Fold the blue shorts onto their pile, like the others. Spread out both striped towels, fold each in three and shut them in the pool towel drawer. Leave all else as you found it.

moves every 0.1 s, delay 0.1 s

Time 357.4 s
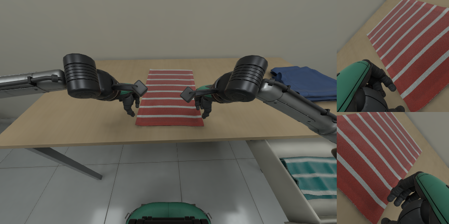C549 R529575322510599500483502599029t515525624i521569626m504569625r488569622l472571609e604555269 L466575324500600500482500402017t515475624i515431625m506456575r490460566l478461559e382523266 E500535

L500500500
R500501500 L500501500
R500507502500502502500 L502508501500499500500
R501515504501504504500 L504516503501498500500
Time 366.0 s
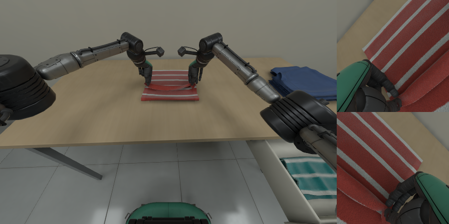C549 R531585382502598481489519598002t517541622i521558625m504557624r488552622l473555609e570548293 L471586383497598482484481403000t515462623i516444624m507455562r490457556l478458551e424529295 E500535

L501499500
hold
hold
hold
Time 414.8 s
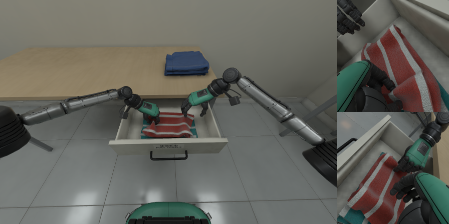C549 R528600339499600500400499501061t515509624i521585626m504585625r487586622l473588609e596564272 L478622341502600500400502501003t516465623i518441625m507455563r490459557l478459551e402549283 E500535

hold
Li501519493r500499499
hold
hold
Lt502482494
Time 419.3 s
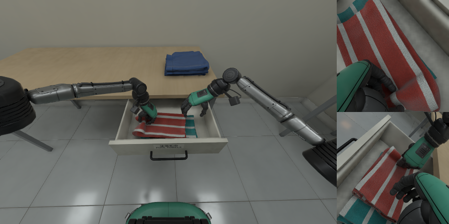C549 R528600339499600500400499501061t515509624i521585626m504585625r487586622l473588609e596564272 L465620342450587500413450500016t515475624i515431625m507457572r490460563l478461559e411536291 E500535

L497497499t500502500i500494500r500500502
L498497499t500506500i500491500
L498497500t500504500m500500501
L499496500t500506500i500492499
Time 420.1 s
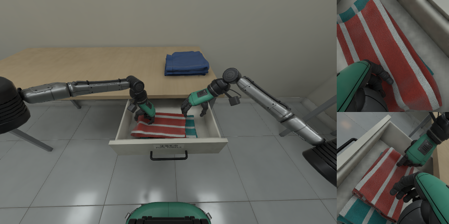C549 R528600339499600500400499501061t515509624i521585626m504585625r487586622l473588609e596564272 L464617342451587500413451500034t515485624i515415625m506457574r490460566l478461560e409535290 E500535

L501487499500500494500i500506501
L501486499500500493500i500505500
L502485499500500491500e489495494
L502484498500500491500
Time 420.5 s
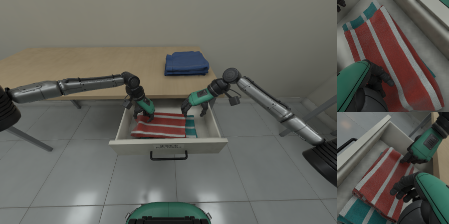C549 R528600339499600500400499501061t515509624i521585626m504585625r487586622l473588609e596564272 L464612341459591500409459500032t515485624i515420626m506457574r490460566l478461560e405534288 E500535

L502482498500500490500
L503481497500500489500
L503481497500500488500
L503481496500500488500
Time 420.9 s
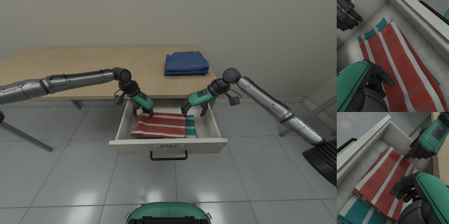C549 R528600339499600500400499501061t515509624i521585626m504585625r487586622l473588609e596564272 L466604340475597500403475500032t515485624i515421625m506457574r490460566l478461560e398533283 E500535

L503482496500500489500
L503485497500500491500
L502489498499500493500
L501494499499500496500
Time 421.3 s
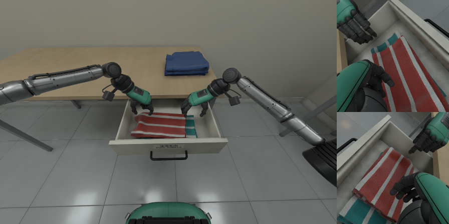C549 R528600339499600500400499501061t515509624i521585626m504585625r487586622l473588609e596564272 L468597339489599501401489500032t515485624i515421625m506457574r490460566l478461560e394534280 E500535

hold
hold
L500500500501497500500t500499500i500501500
L500500500502493500500t500496500i500504500m500500499l500500499
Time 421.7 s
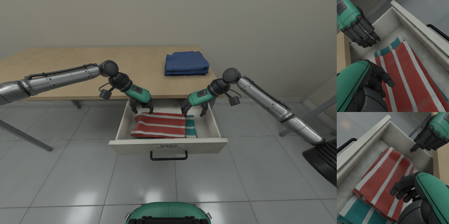C549 R528600339499600500400499501061t515509624i521585626m504585625r487586622l473588609e596564272 L468596339492600500400492500032t515485624i515421625m506457574r490460566l478461560e394534280 E500535

L499501501503489500500t500499500i500502500m501500500l501500500
L498501501503487500500t500496500i500504500m500500499e492494493
L498501501503486500500t501489499i501510499m500500498r500500498l500500498
L498501501504485500500t500497500i500503500m500500501r500501500l500501500
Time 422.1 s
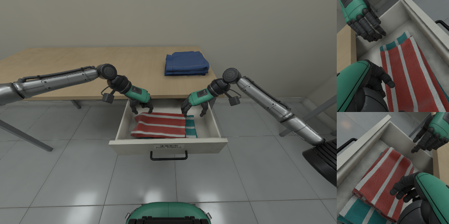C549 R528600339499600500400499501061t515509624i521585626m504585625r487586622l473588609e596564272 L468597339491600502401492486028t515483624i515424625m506457574r490460566l479461560e391533278 E500535

L498503501504484500500t500495499i500505499m500500501r500500499l500501500
L498503502504484500500t499502500i499498500r500500501l500500501
L497503502504483501500t500497500i500503500m500500499r500499500l500499500
L498503501505482501500t500500501i500499501m500500501r500500501
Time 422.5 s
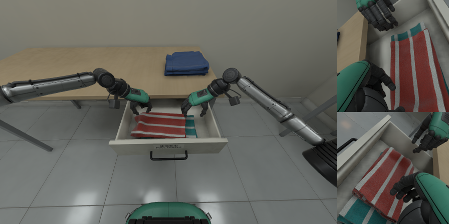C549 R528600339499600500400499501061t515509624i521585626m504585625r487586622l473588609e596564272 L467598340490599505407493464018t515477624i515430624m506457574r490460565l479461559e388532275 E500535

L498503501505482501500t500497500i500502500m500499500
L497503501505482500500t500491498i501508498m500500498r500500498l500500498e497496497
L497504501505483500500t500498500i500501500m500499500r499500500l501500500
L498504501504483500500t500495499i500504499m500500499r500500499l501500500
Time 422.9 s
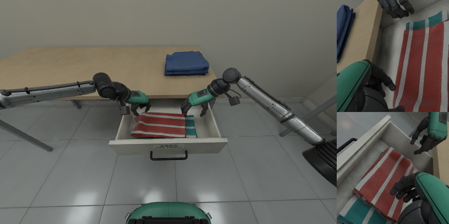C549 R528600339499600500400499501061t515509624i521585626m504585625r487586622l473588609e596564272 L466599341488599509420496440014t515473624i516432625m506456573r490460565l478461559e387530273 E500535

L498504501504484501500t500503501i499497501m500500502r500500501l500500501
L497504501504485501500t500499500i500501500m500500501
L497505501504486502500t501493499i501507499m500500499r500500499l500500499
L497505501504486503500t500501501i500502501m500500501r500500501l500500501
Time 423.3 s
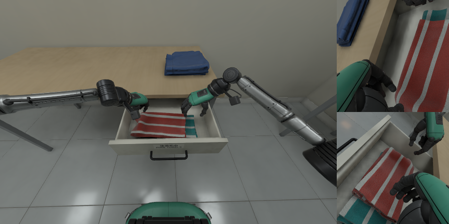C549 R528600339499600500400499501061t515509624i521585626m504585625r487586622l473588609e596564272 L464601342484598512438500422012t515471624i516433625m506456574r490460566l478461559e387532273 E500535

L497505501504485504500t500497500i500502500m499500500r500499500l501500500
L497506501504484505500t499504501i499497501m500500501r500500501l500500501
L497506501503484506500i499499500
L497507501503484507500t499502500i499498500e515503514
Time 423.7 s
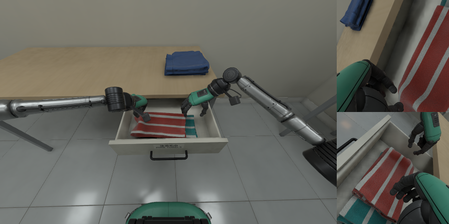C549 R528600339499600500400499501061t515509624i521585626m504585625r487586622l473588609e596564272 L463603342477596513454501411008t516469624i516436625m506457574r490459566l479461559e389534276 E500535

L497507501503484507500i500501500e517502515
L496508501502485507500t500499500
L496509501501486507500t500495499i500503499
L497509501501487507500t500499500i500501500
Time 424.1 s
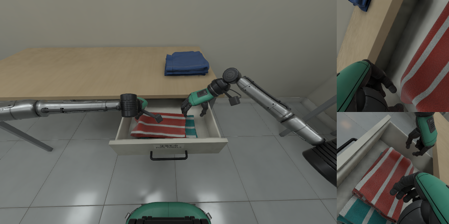C549 R528600339499600500400499501061t515509624i521585626m504585625r487586622l473588609e596564272 L461606343465593510476502403010t515471624i515435625m507456574r490460566l478461560e396536282 E500535

L497509501501489506500t500497500i500502500l501500500
L497509501501492505500t501493498i501507498m500500498r500500498l501500498
L497510500501494504500t500501500i500499500m499500500r499500500l501500500
L498510500500496503500t500496499i500504499m500500499r500500499l500500499
